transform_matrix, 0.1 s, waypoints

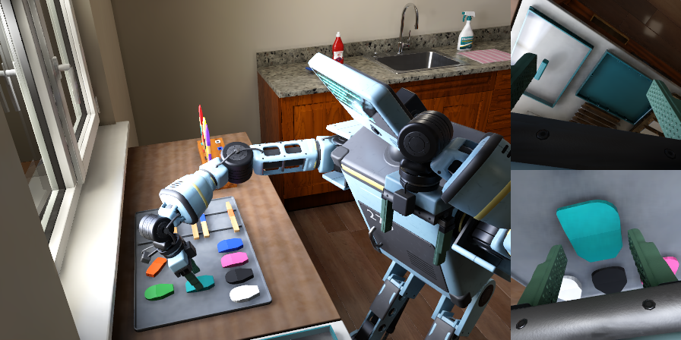R 579 -291 37, -38 13 -92, -32 -95 0, 62. L 353 239 385, 0 0 -100, 0 100 0, 110. Base. Camera 930 669 903, -45 -76 -47, -84 53 -6
right matrix: 0.866 -0.323 -0.382 0.579 -0.298 -0.946 0.126 -0.291 -0.402 0.005 -0.915 0.037; gripper: 0.062
left matrix: -1.000 0.000 0.001 0.353 0.000 1.000 0.001 0.239 -0.001 0.001 -1.000 0.385; gripper: 0.110
base: 0.000 0.000 0.000

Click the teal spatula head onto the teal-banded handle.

right matrix: 0.866 -0.322 -0.382 0.574 -0.296 -0.947 0.127 -0.290 -0.403 0.004 -0.915 0.022
left matrix: -1.000 0.000 0.000 0.354 0.000 1.000 0.000 0.238 0.000 0.000 -1.000 0.385
base: 0.000 0.000 -0.001
